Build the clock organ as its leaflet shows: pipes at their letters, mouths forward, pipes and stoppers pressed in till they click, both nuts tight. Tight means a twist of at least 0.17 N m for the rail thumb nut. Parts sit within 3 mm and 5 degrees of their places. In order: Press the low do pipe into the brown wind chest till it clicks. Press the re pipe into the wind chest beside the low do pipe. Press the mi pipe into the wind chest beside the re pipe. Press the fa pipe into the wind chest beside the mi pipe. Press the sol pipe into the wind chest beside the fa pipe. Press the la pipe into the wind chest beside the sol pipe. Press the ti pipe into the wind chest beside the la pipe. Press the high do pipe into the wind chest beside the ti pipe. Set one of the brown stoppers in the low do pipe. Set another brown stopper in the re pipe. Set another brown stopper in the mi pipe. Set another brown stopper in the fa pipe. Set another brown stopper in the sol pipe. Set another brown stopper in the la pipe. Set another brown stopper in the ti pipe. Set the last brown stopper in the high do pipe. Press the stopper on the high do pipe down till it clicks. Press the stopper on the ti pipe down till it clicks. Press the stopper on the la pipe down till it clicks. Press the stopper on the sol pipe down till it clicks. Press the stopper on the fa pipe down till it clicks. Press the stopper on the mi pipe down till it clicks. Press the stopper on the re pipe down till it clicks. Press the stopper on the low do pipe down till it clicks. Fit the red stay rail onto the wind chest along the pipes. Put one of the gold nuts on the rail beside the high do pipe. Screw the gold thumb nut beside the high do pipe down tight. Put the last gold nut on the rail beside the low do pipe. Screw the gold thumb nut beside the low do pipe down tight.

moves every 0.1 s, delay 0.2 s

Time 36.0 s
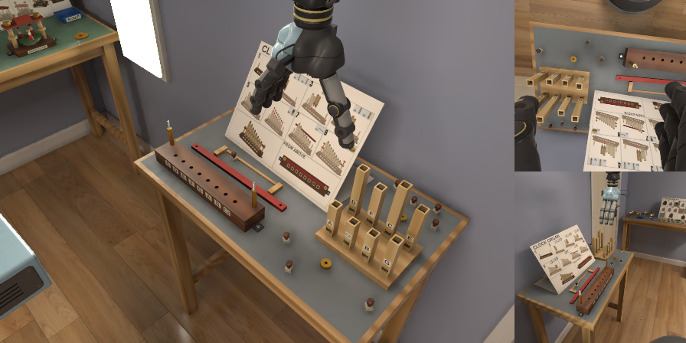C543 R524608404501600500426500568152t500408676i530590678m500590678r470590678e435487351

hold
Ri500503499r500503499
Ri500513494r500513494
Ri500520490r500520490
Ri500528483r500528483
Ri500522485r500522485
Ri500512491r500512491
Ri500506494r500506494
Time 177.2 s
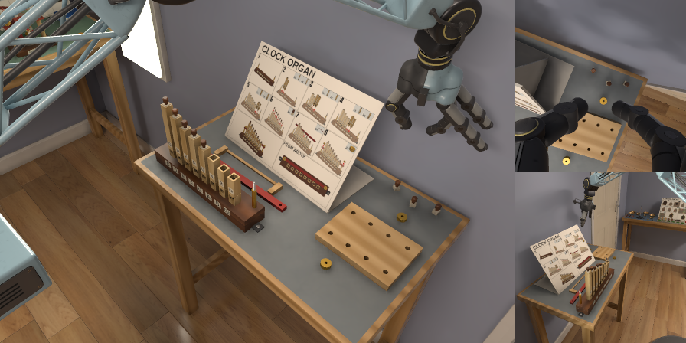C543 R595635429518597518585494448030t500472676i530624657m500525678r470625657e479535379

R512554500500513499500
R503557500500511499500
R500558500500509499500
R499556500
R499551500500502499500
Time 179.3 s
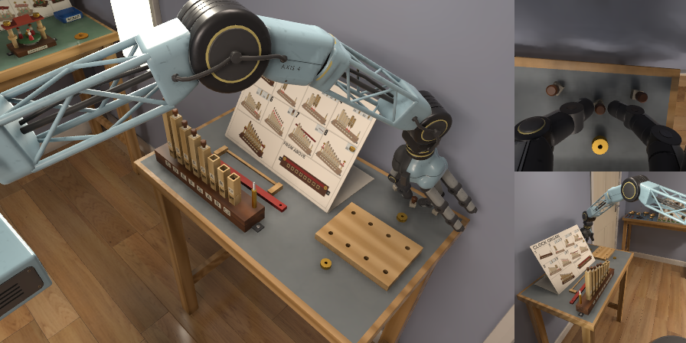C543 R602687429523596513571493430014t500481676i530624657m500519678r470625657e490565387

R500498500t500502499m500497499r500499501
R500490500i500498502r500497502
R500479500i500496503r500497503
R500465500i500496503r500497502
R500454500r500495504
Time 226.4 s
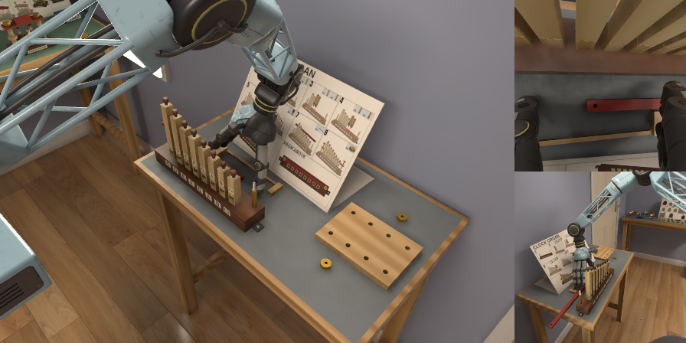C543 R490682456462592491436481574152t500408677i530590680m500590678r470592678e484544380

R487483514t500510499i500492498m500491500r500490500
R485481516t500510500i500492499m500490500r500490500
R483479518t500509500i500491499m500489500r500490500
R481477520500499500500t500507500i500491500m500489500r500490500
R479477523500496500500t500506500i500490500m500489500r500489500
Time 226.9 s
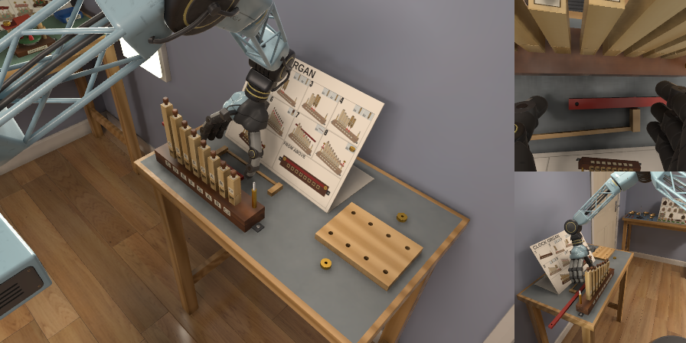C543 R484674462462592491436481574130t500422676i530575678m500574678r470575678e480539383

R477479524500493499500t500506500i500489500m500489500r500489500
R477482525501489498500t500507500i500489500m500489500r500489500
R476483524502485497500t500508499i500489500m500489500r500489500
R476486523502482496500t500508499i500489500m500489500r500489500
R477488523503480496500t500509499i500489500m500488500r500488500
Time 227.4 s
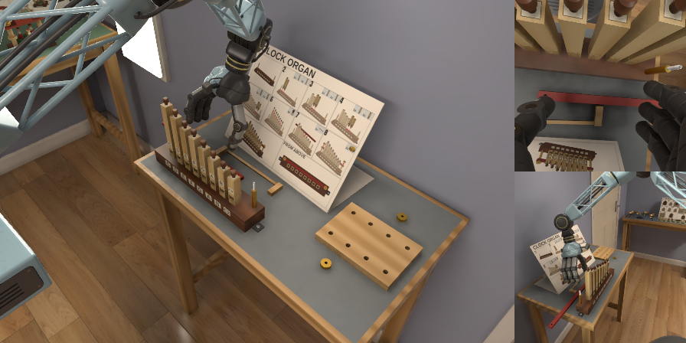C543 R472663475467593487424482563104t500431676i530560678m500558678r470559678e472533392

R479490522503478496500t500509500i500488500m500488500r500488500
R480491521504478496500t500510500i500488500m500488500r500488500
R480493520504478497500t500511500i500488500m500488500r500488500e490499513
R480495519504478497500t500511500i500488500m500488500r500488500e492500512
R481498519505478497500t500510500i500488500m500488500r500488500
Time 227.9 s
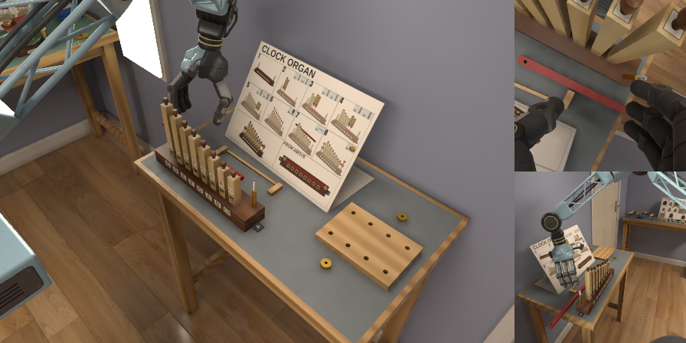C543 R461658486480596482405485529074t500444676i530542678m500541678r470541678e465531401

R481500519505478497500t500511500i500488500m500489500r500488500
R480503518505478498500t500511500i500494500m500495500r500494500
R482506518505479499500t500512500i500495500m500496500r500495500
R482509517506479499500t500512500i500496500
R483513516506478499500t500512500m500498500
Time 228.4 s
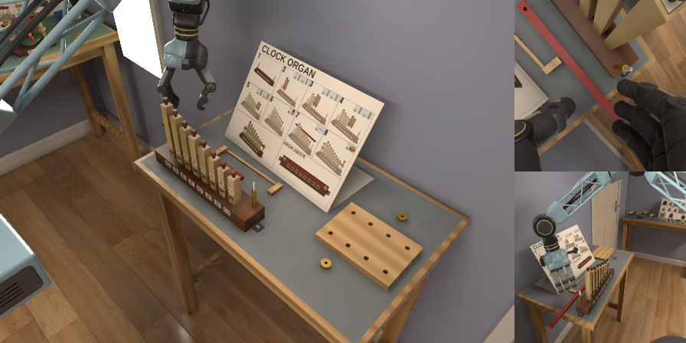C543 R452659496491598484401489488046t500459676i530529678m500528678r470528678e461533407

R483516515506478500500t500503499i500497499m500497499r500497499
R484519515505478500500t500513496i500492498m500492498r500492498
R486522514506478500500t500502500i500500499m500499500r500500499
R485526514506479501500t500503501i500502501m500502501r500502501
R486528513505483501500t500505500i500499500m500499500r500499500
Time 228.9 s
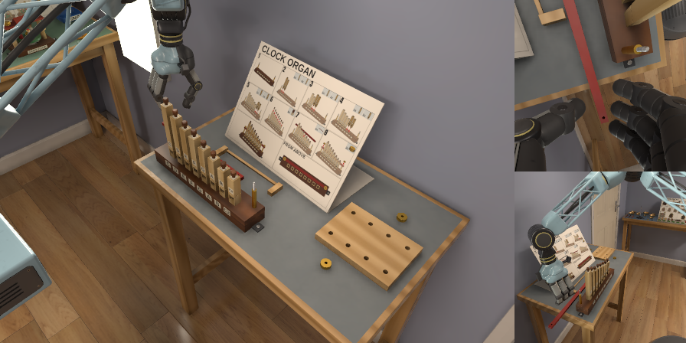C543 R443668504496600491414492450026t500472674i530522677m500522677r470522677e461538413

R487529512504487501500t500515495i500493498m500493498r500493498e503522512
R489526511503491501500t500500501i500501500m500502500r500501500e502522512
R490523510502494500500m500504501r500504501e500519512
R492520508
R492516507t500496501
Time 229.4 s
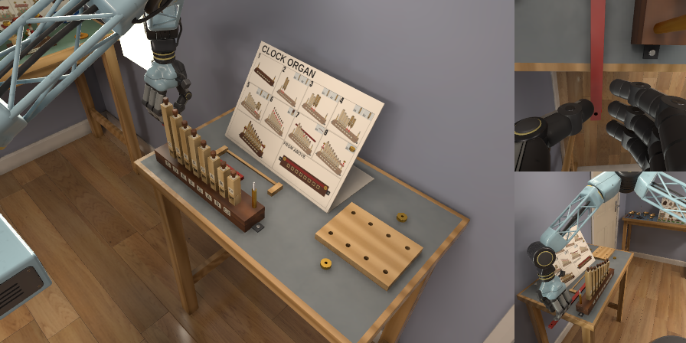C543 R437682511496600496428494431024t500476675i530523677m500523677r470523677e462549420

R497510504
hold
hold
R499499499
R499500500t500502500i500499500m500498500r500498500
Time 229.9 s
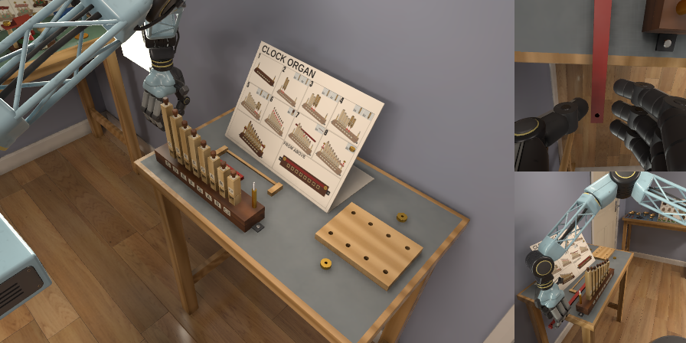C543 R435686512497600496428495431030t500472676i530525678m500525678r470525678e461553423

R500505502t500505500i500496500m500495500r500495500
R500511503
R500514502500501501500t500505500i500496500m500495500r500495500
R499513500t500505500i500496500m500495500r500495500
R500507499t500505500i500496500m500495500r500495500
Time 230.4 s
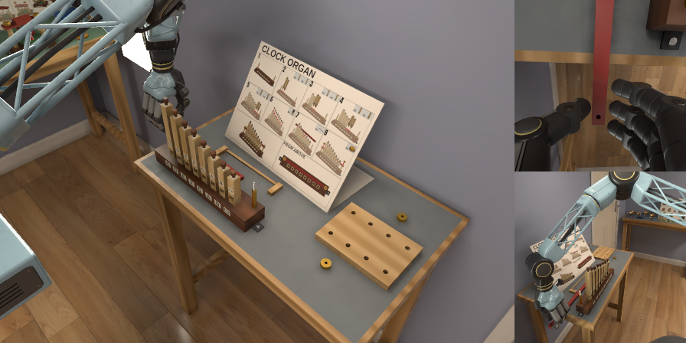C543 R435690514496600496428494431021t500477676i530521678m500520678r470520678e461555424

Rt500501500i500496500m500495500r500495500
Ri500496501m500500499r500500499
Ri500499500m500500499r500501499
Rt500511496i500497498m500495498r500495498
Rt500519492i500493496m500490497r500490497
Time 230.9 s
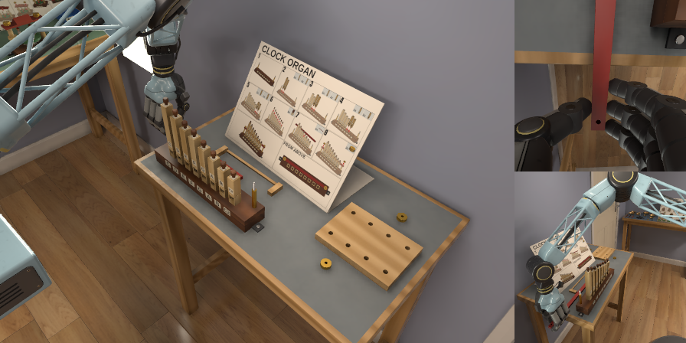C543 R435692513496600496427494432017t500478676i530517679m500518678r470518678e461556425

Rt500525488i500488495m500486495r500486495
R500499500t500524489
R500492500t500523490
R502484500
R508473497
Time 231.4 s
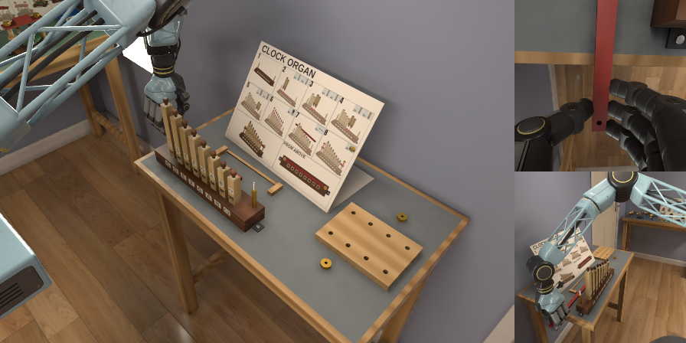C543 R435691513496600496427494432013t500481675i530517678m500517678r470517677e461556424

R516466494
R526460491
R534458489
R539458487e513480470
R539458486500501500500e512481471
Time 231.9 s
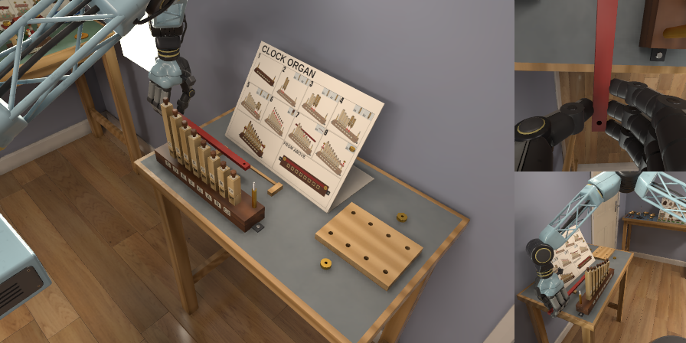C543 R445673510496600497427495432013t500481675i530517678m500517678r470517677e464545415

R537460486500507500500e508480473
R534463486499515500500e504479476
R530468486499522500500
R528471485499525500500
R525474485499526500500
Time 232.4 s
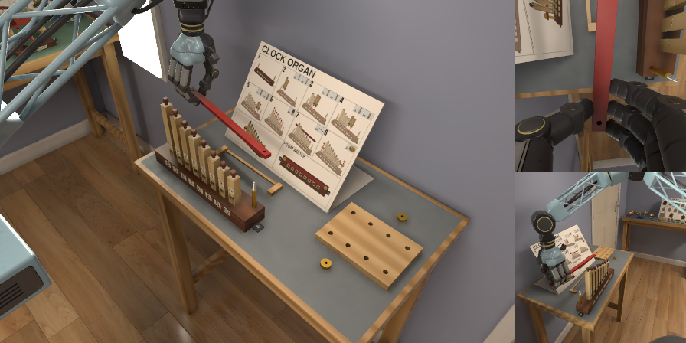C543 R463654503495600498416495447013t500481675i530517678m500517678r470517677e468534400

R523476485499526500500
R521478486499527499500
R520480485499527499500
R519480485499526500500
R519481484499526500500
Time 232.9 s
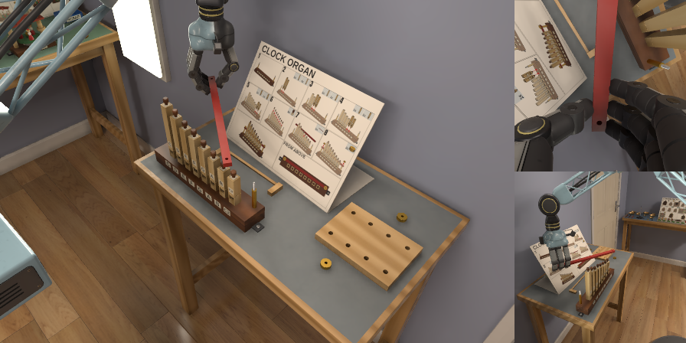C543 R475642495495600500400495492013t500481675i530517678m500517678r470517677e465523392

R519482484499526500500
R517482485499526500500e494486486
R517482485499526500500
R517483485499526500500
R517483485499526500500
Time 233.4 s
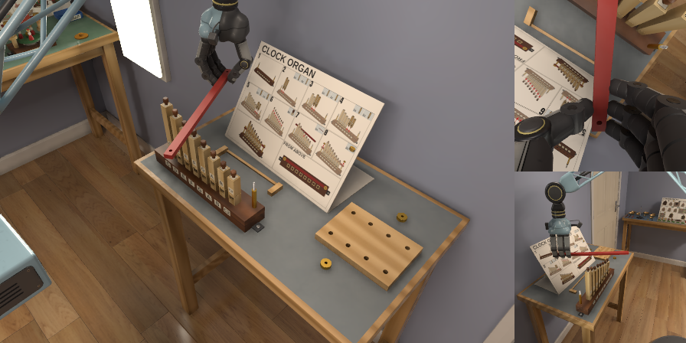C543 R484632487495600502408495538013t500481675i530517678m500517678r470517677e461515384

R516484485499526500500
R517483485500526500500
R516483485500526500500
R516484484499526500500
R516486483499526500500
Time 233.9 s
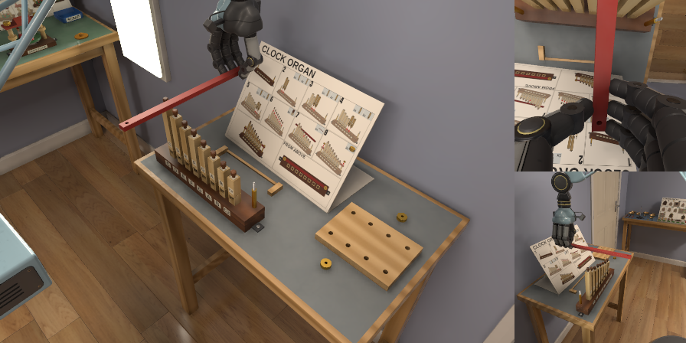C543 R493623479496600504436494576013t500481675i530517678m500517678r470517677e455507379

R516489481499526500500
R515491478499526500500
R513496476499526500500t500522491i500487495r500486495
R511500474500526499500
R508507473500526499500
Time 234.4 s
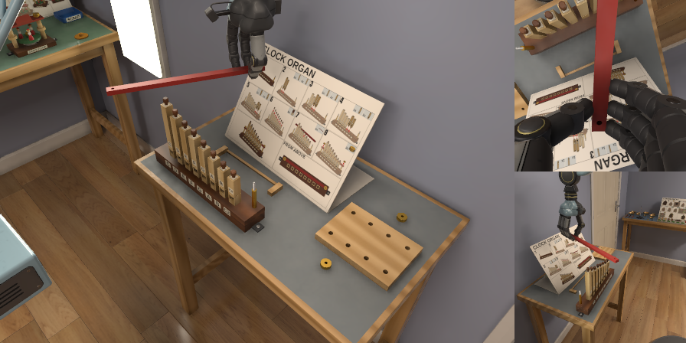C543 R501618469498600505478495597013t500481675i530517677m500517678r470517677e450501375

R505511473499526500500
R502517475499526501500e494494494
R500520476500526500500e494495495
R498522474500526500500
R496523475499526500500
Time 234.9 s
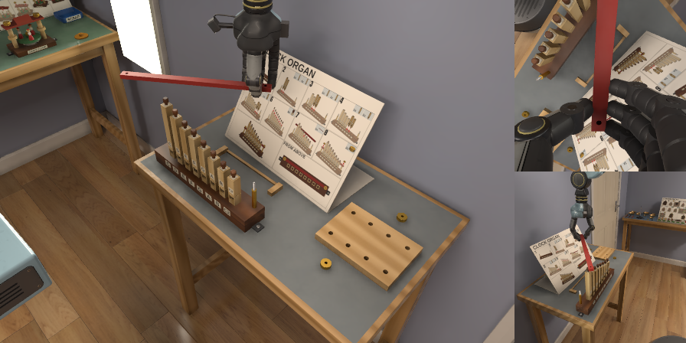C543 R503625455501600505525495597013t500480676i530517677m500517678r470516677e445497371

R496526474499527500500
R496528471500526500500
R496532467500522500500
R496535464500517500500
R495537464500509500500
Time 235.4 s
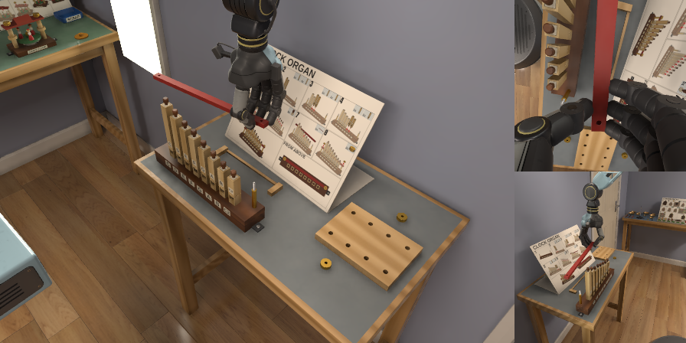C543 R501639440503600504565495575013t500480676i530517677m500517678r470516677e442495372

R496535467
R497528475500500500500
R498521484
R498512493
hold
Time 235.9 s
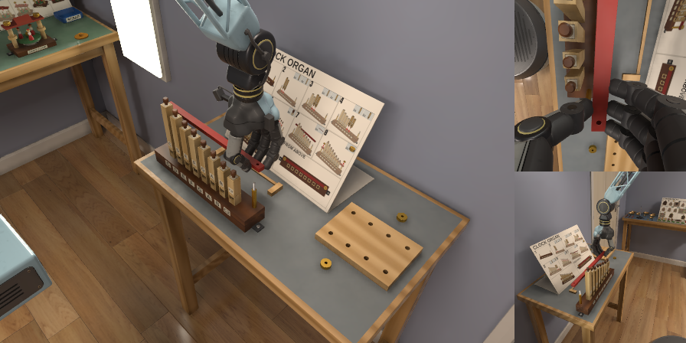C543 R500656426503600504572495570013t500480676i530517677m500517678r470516677e446498371

R500500500
hold
hold
R498502498
R496504495
R494505494
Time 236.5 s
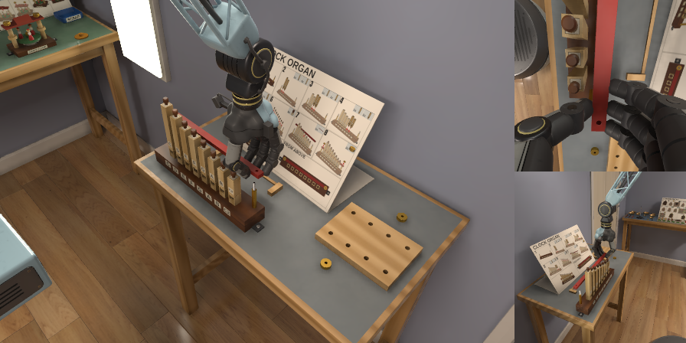C543 R499657425503600503571495570013t500480676i530517677m500517678r470516677e447498371

R495504495
R497504497
R500505499
R501505499501500501500
R501503499
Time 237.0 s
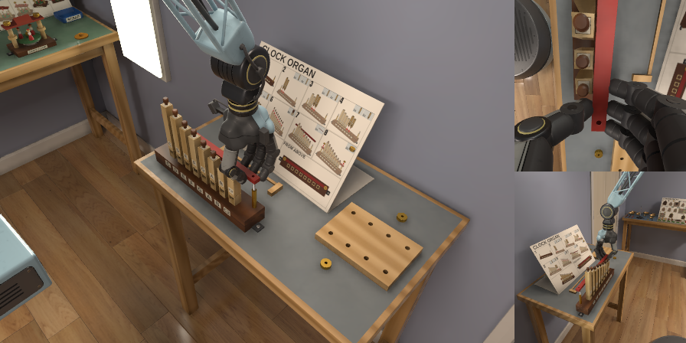C543 R497660423503600503571495570013t500480676i530517677m500517678r470516677e447498372

R501502499
R501502499
R501502499
R501502499
R500502500500500499500
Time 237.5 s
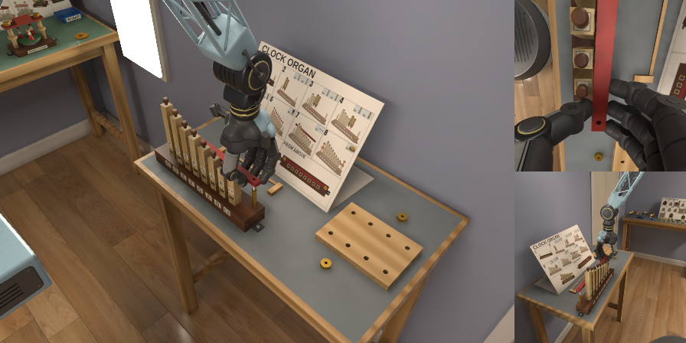C543 R498661423503600504571495570013t500480676i530517677m500517678r470516677e449499371

R499502500
Rm500488497
R500501500
hold
hold
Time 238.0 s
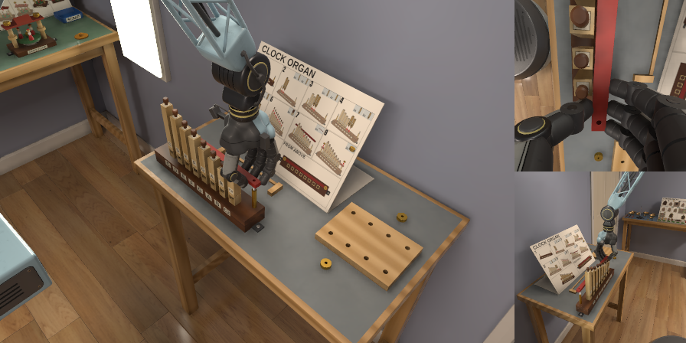C543 R498662423504600504571494570013t500480676i530517677m500517678r470516678e449500372

R500500500499499500500
R499501500
hold
R500501500500499500500
R500501499
R500502500500499500500
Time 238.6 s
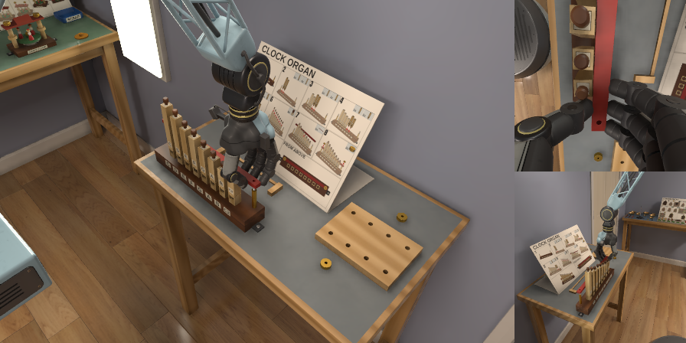C543 R498663423504600503571495571013t500480676i530517677m500517678r470516678e449500373

R499502500500499500500
R499502500
R500503499
R500505499500501500500
R500507500
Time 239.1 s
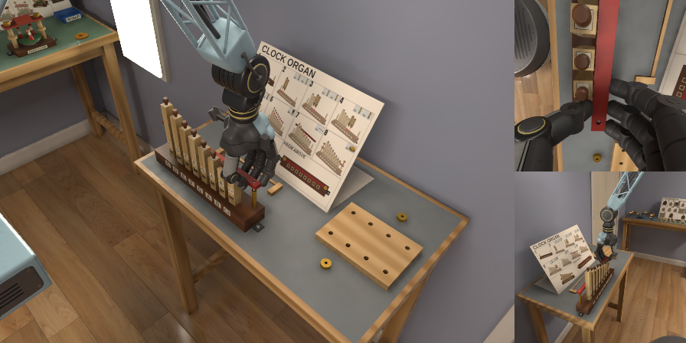C543 R498664423504600503570495571013t500480676i530517678m500517678r470516678e449500373

R499507500
R500506500
R500504499
R500503499
hold
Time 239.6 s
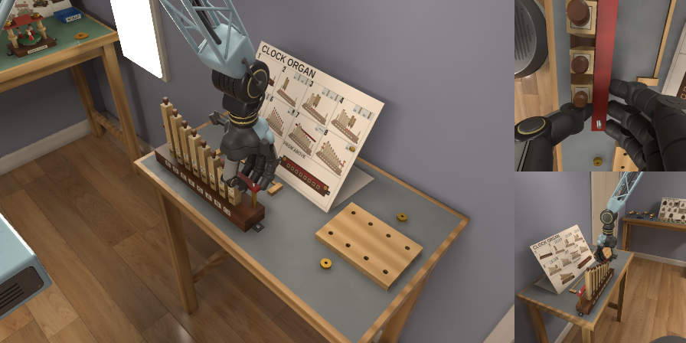C543 R498667423504600503570495571013t500480676i530517678m500517678r470516678e451502375

hold
Rt500516494i500490496m500490497r500489496
Rt500506498i500497499m500497499r500496499
Rt500499500i500501500m500501500r500501500
hold
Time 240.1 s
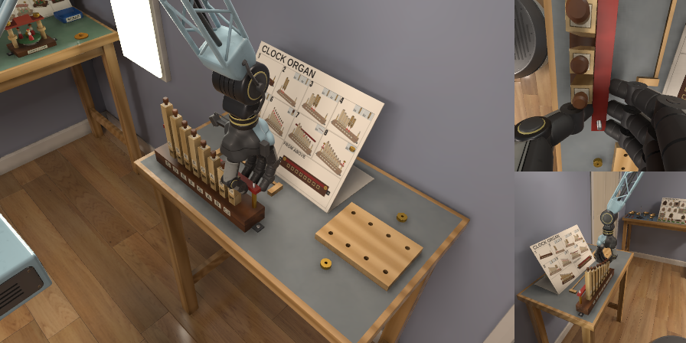C543 R498667423504600503570495571014t500480676i530517678m500517679r470516678e451502375

Rt500499500i500501500m500501500r500501500
Ri500501500r500501500
Rt500497500i500503500m500503500r500503500
Rt500493500i500507500m500509500r500508500
Rt500492500i500507500m500509499r500508500
Rt500495500i500505500m500506499
Ri500502500m500502499r500502500
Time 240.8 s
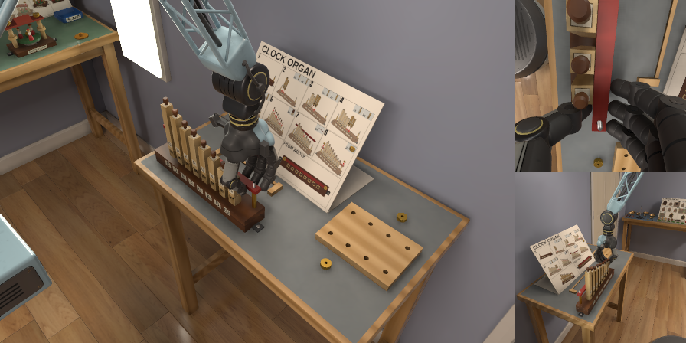C543 R498667423504600503570495571026t500474676i530523678m500523679r470523678e451502375

hold
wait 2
R500499500
R500493500
R500487500
R500484500
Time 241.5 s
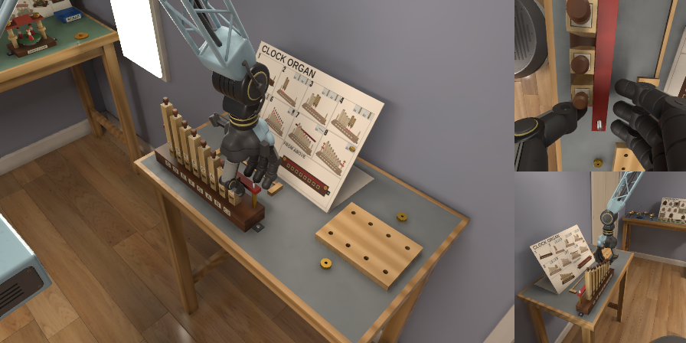C543 R498667423504600503570495571033t500471676i530527678m500527678r470526678e450502374

R500486500
R500492500
hold
hold
hold
